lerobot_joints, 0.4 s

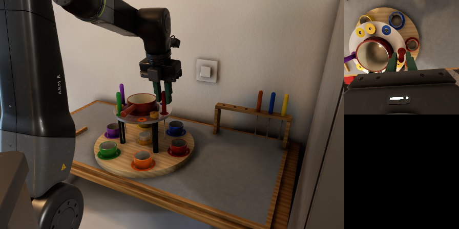R joints 31 19 89 -2 62 10, 416 -300 208, 13 -11 -99, -65 -76 0, 23. Torso joints 462. Base. Camera -337 -146 511, 88 -21 -42, -23 -97 -1
{"j1.pos": 31.3, "j2.pos": 19.1, "j3.pos": 88.8, "j4.pos": -1.8, "j5.pos": 62.3, "j6.pos": 10.0, "grip.pos": 21, "t1.pos": 462.2, "forward.pos": 0.0, "left.pos": 0.0, "turn_left.pos": 0.0}

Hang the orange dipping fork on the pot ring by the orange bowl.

{"j1.pos": 31.7, "j2.pos": 17.1, "j3.pos": 82.5, "j4.pos": -1.7, "j5.pos": 70.7, "j6.pos": 9.8, "grip.pos": 26, "t1.pos": 462.1, "forward.pos": 0.1, "left.pos": 0.1, "turn_left.pos": 0.0}
